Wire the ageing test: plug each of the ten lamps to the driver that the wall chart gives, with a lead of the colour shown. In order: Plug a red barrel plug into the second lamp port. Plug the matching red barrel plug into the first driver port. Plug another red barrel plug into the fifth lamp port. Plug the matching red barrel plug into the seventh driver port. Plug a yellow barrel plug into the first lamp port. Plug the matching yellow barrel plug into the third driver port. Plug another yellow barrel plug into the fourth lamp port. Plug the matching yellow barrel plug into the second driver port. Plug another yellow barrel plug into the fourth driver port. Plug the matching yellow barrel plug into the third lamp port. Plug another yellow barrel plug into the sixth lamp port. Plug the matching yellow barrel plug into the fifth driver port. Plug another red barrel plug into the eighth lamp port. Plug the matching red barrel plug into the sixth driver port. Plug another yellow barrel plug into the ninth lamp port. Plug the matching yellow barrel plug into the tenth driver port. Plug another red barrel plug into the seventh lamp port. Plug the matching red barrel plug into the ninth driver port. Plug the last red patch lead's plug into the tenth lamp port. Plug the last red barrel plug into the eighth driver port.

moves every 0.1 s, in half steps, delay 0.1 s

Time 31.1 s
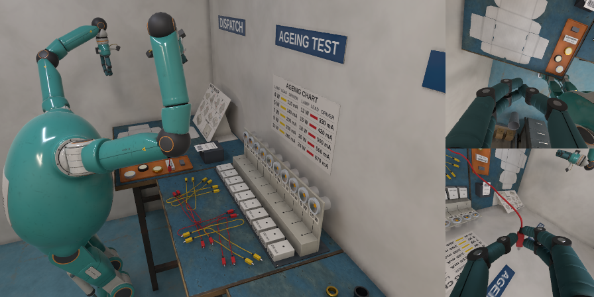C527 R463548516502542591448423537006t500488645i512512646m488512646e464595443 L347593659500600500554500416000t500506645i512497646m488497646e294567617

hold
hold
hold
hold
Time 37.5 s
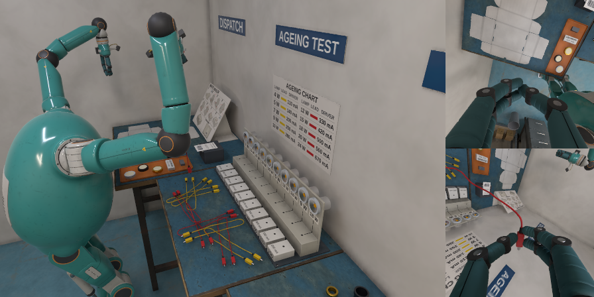C527 R463548516502542591448423537006t500488645i512512646m488512646e464595443 L347593659500600500554500416000t500506645i512497646m488497646e294567617

hold
hold
hold
hold
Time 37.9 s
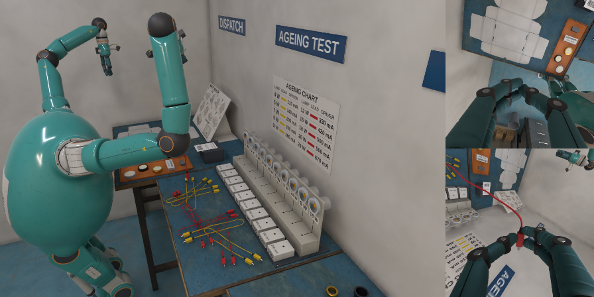C527 R463548516502542591448423537006t500488645i512512646m488512646e464595443 L347593659500600500554500416000t500506645i512497646m488497646e294567617

hold
hold
hold
hold
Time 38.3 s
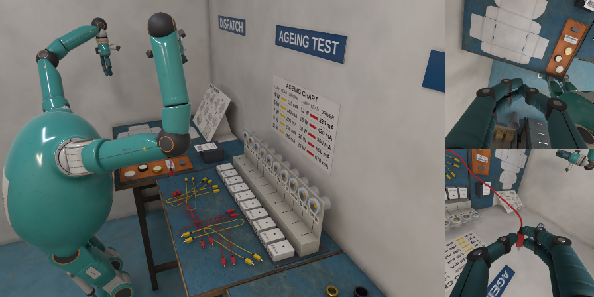C527 R463548516502542591448423537006t500488645i512512646m488512646e464595443 L347593659500600500554500416000t500506645i512497646m488497646e294567617

hold
hold
hold
hold
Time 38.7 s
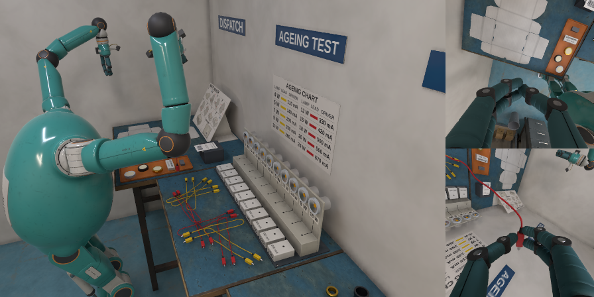C527 R463548516502542591448423537006t500488645i512512646m488512646e464595443 L347593659500600500554500416000t500506645i512497646m488497646e294567617

hold
hold
hold
hold
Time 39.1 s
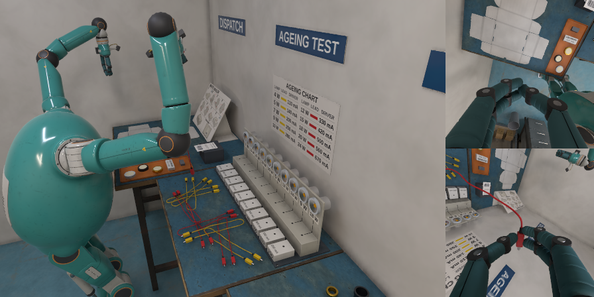C527 R463548516502542591448423537006t500488645i512512646m488512646e464595443 L347593659500600500554500416000t500506645i512497646m488497646e294567617

hold
hold
hold
hold
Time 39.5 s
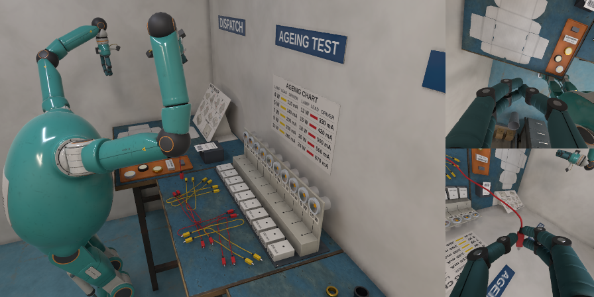C527 R463548516502542591448423537006t500488645i512512646m488512646e464595443 L347593659500600500554500416000t500506645i512497646m488497646e294567617

hold
hold
hold
hold
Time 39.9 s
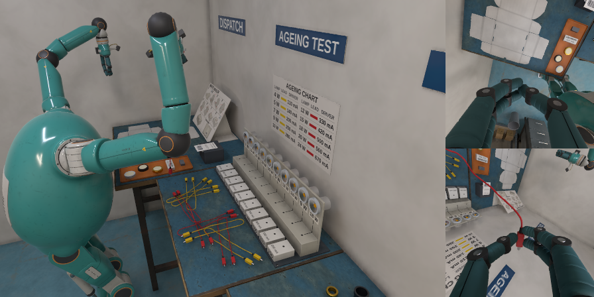C527 R463548516502542591448423537006t500488645i512512646m488512646e464595443 L347593659500600500554500416000t500506645i512497646m488497646e294567617

hold
hold
hold
hold
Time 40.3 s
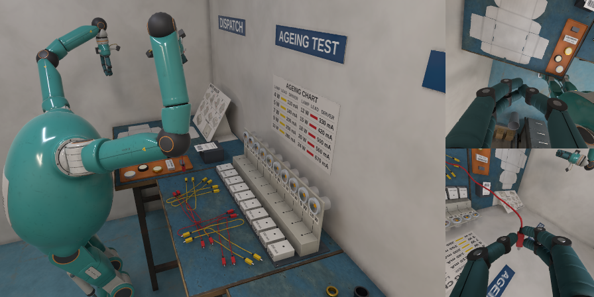C527 R463548516502542591448423537006t500488645i512512646m488512646e464595443 L347593659500600500554500416000t500506645i512497646m488497646e294567617

hold
hold
hold
hold
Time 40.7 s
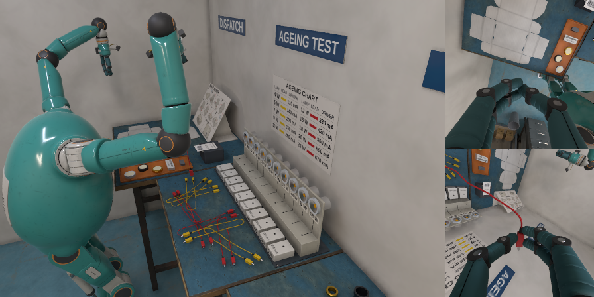C527 R463548516502542591448423537006t500488645i512512646m488512646e464595443 L347593659500600500554500416000t500506645i512497646m488497646e294567617

hold
hold
hold
hold
